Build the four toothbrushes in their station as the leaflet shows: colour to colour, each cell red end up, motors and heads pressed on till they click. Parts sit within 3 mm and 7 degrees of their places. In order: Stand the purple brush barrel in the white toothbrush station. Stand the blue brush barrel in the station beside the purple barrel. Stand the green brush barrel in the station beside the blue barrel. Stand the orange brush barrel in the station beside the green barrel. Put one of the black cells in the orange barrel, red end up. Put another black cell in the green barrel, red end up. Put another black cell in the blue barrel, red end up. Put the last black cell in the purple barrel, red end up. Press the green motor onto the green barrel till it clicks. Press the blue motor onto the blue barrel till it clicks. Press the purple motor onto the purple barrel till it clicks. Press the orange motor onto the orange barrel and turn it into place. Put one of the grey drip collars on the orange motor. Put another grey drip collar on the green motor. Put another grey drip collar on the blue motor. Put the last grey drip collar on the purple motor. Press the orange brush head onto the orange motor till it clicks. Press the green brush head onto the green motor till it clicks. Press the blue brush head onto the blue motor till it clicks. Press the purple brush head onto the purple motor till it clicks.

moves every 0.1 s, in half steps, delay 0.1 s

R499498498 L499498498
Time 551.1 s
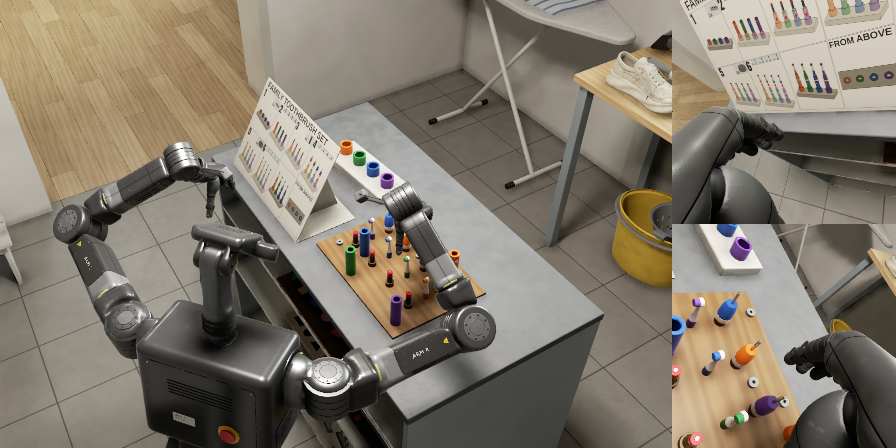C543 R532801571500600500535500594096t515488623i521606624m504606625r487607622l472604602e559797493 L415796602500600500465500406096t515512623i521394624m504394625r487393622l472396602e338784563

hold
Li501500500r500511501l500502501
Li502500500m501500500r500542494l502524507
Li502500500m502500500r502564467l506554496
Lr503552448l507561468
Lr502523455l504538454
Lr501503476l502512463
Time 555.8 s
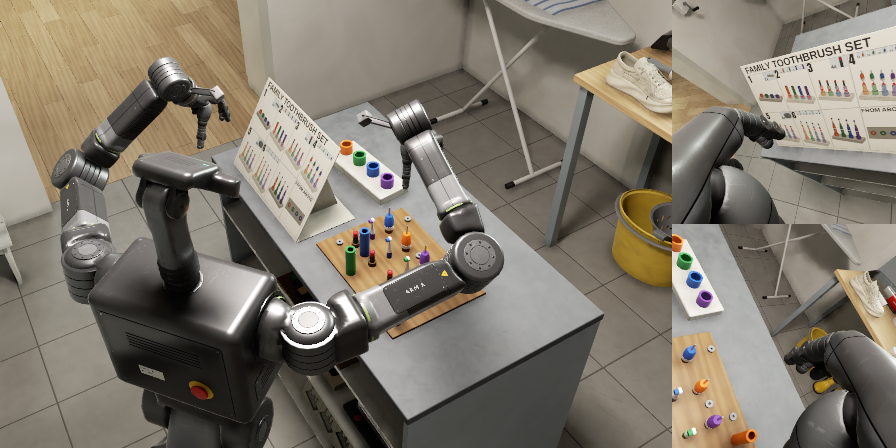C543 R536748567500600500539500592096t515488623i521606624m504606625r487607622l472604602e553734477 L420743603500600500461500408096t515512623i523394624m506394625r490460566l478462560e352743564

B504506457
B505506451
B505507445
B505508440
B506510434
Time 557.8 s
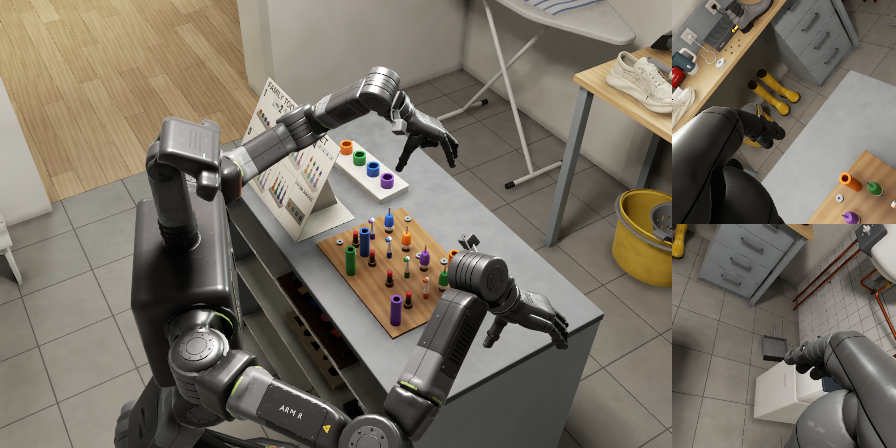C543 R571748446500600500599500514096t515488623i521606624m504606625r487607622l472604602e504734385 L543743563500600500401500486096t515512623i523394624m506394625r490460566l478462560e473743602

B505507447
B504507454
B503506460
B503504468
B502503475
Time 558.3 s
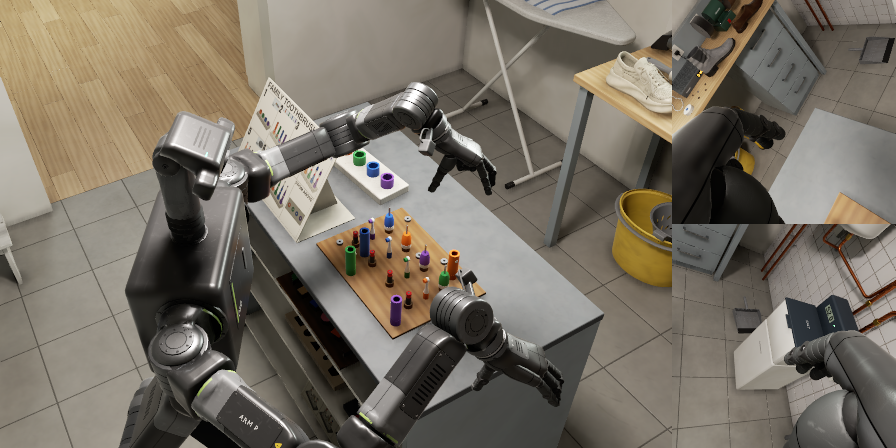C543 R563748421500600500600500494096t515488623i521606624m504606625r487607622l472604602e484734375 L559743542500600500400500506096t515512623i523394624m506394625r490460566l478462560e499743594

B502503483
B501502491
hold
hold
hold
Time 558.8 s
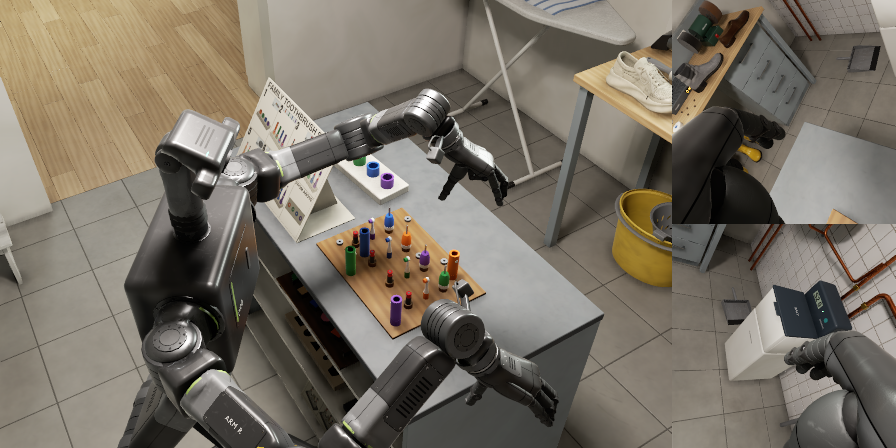C543 R561748416500600500599500489096t515488623i521606624m504606625r487607622l472604602e480734374 L562743537500600500401500511096t515512623i523394624m506394625r490460566l478462560e503743592

hold
hold
hold
E507502
E527506
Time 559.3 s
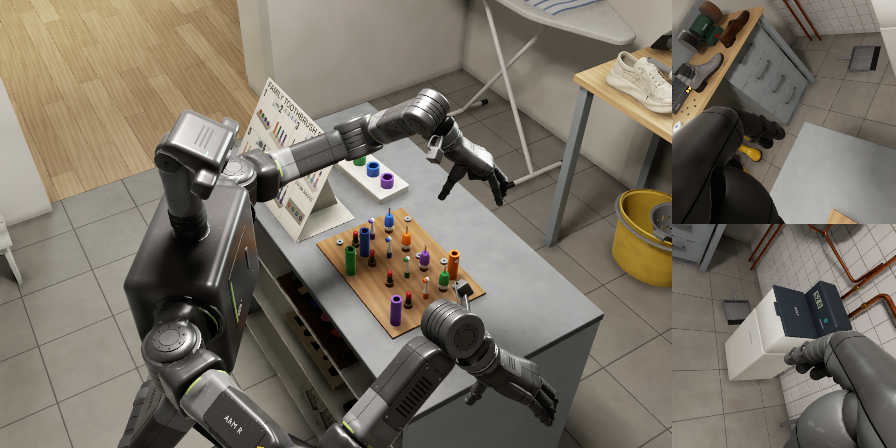C543 R561748416500600500599500489096t515488623i521606624m504606625r487607622l472604602e480734374 L562743537500600500401500511096t515512623i523394624m506394625r490460566l478462560e503743592

E557513
E589521
E618528
E639533
E649535
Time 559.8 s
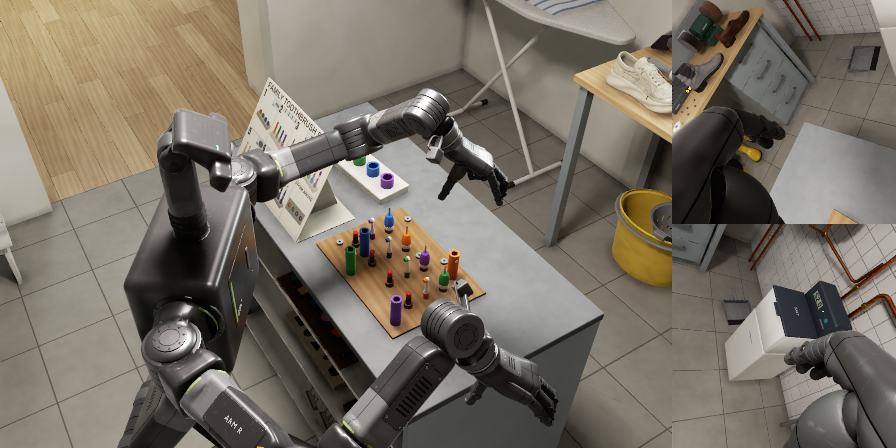C543 R561748416500600500599500489096t515488623i521606624m504606625r487607622l472604602e480734374 L561743537500600500401500511096t515512623i523394624m506394625r490460566l478462560e503743592

E648535
E636532
E614527
E583519
E548511
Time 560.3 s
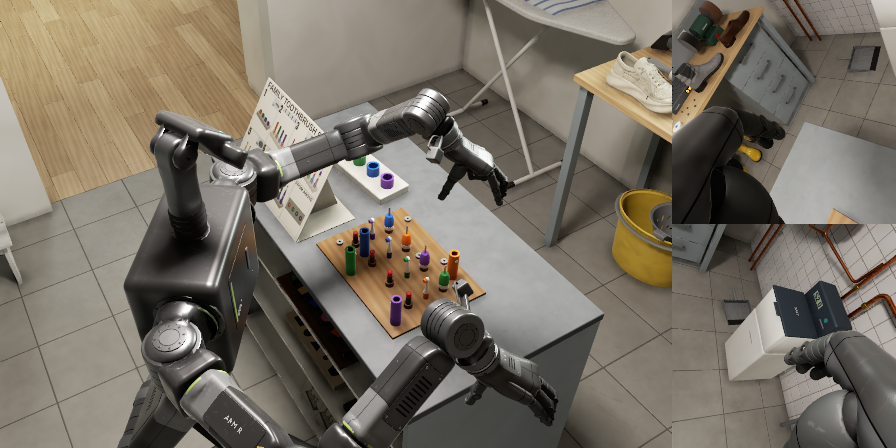C543 R561748416500600500599500489096t515488623i521606624m504606625r487607622l472604602e480734374 L561743537500600500401500511096t515512623i523394624m506394625r490460566l478462560e503743592

hold
hold
hold
hold
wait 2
L481514498500504500500t500497501i501506501m500503500
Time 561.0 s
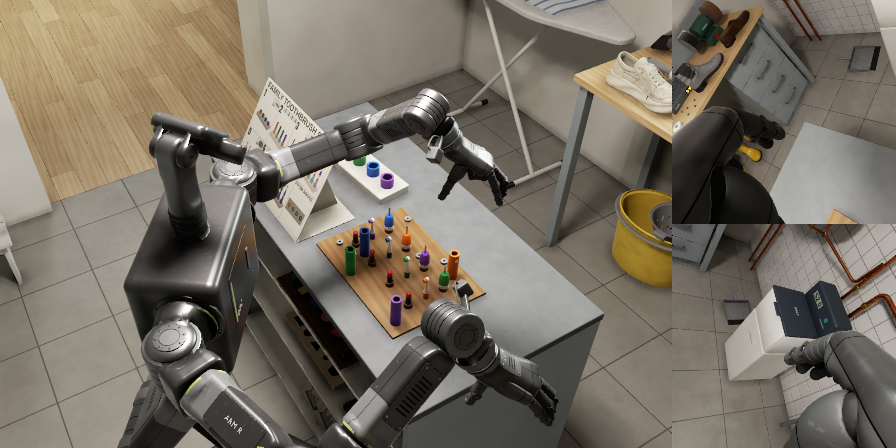C543 R561748416500600500599500489096t515488623i521606624m504606625r487607622l472604602e480734374 L561743537500600500401500511096t515512623i523394624m506394625r490460566l478462560e503743592

L467536497500510500500t500491501i501512501m500509500
L458558497500518500500t500488501i500514501m500512500
L453576497500526500500t500488500i500512500m500512500
L452584498500532500500t500489500i500511500m500512500
L453582497500536500500t500487500i500511500m500512500
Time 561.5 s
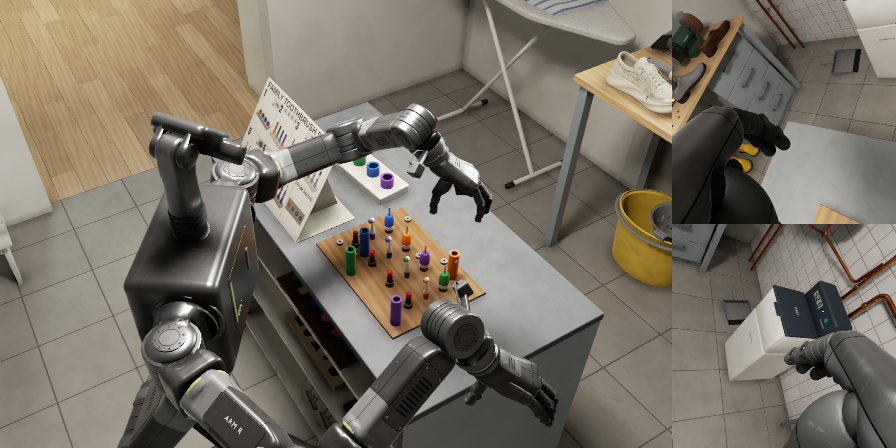C543 R561748416500600500599500489096t515488623i521606624m504606625r487607622l472604602e480734374 L552757536500600500403500526074t515499624i524411626m506407625r490460566l478462560e494753601

L455576496498538501500t500493500i500505500m500511500
L457574495498538501500t500495500i500504500m500505500
L460574496500538500500t500496500m500504500
L460572496500538500500i500502500m500501500l501499499
L458574497500538500500t500487499i499507499m500506499r500500498l501499498
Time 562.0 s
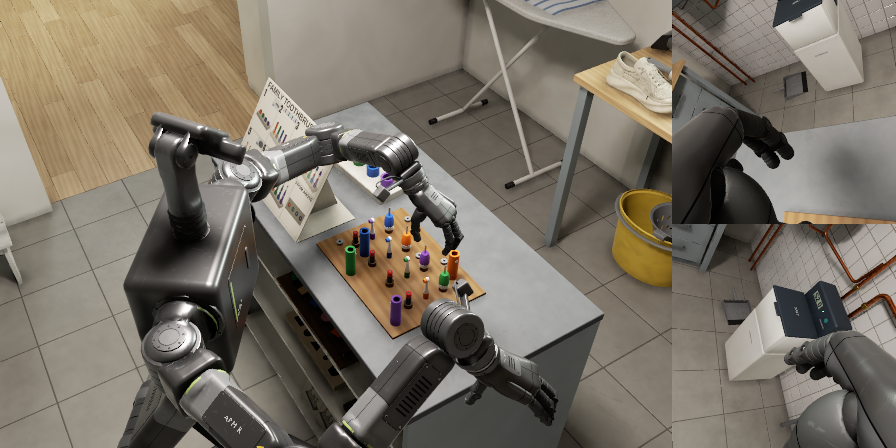C543 R561748416500600500599500489096t515488623i521606624m504606625r487607622l472604602e480734374 L543776536500600500416500555054t515489624i524420626m506419625r490460566l478462560e483759609

L458574497500538500500t500499500i500501500m500501500r500500499l501500500
L455580496498538501500i500499500r500500501
L454582494498536501500r500500501l500500501
L457578495500530500500t500502500
L462570497500524500500
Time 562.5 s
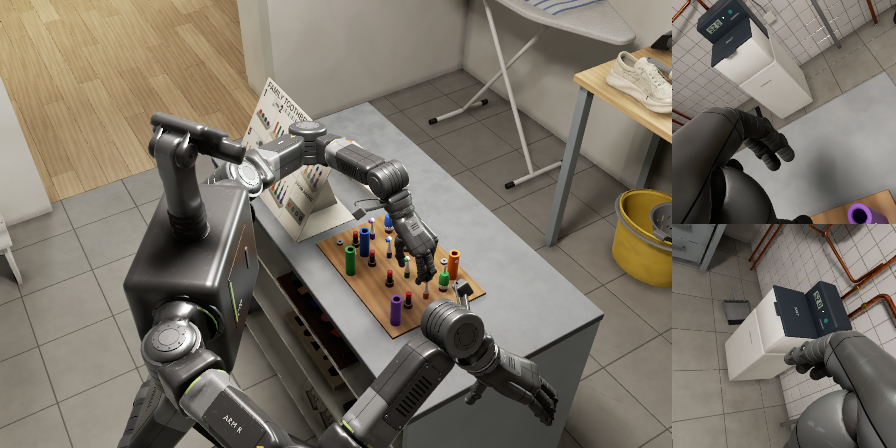C543 R561748416500600500599500489096t515488623i521606624m504606625r487607622l472604602e480734374 L530799534500600500442500582049t515486624i524421625m506421625r490460566l479461560e470764616

L474554498500516500500
L481542498500510500500
L488530499500506500500
L493524499e496500502
L495512498
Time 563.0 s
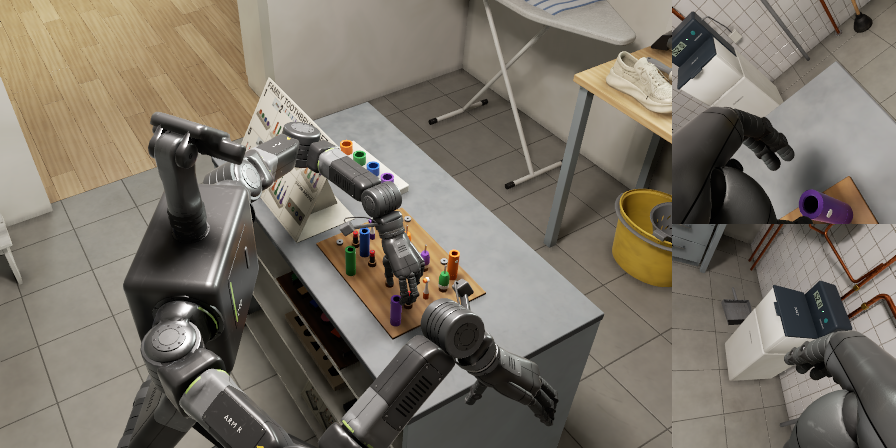C543 R561748416500600500599500489096t515488623i521606624m504606625r487607622l472604602e480734374 L525811534500600500452500588050t515486624i524421625m506421625r490460566l479461560e467765616

L497502499
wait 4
L497496499
hold
L497496499
hold
hold
L499516507t500495500i500505500m500505500
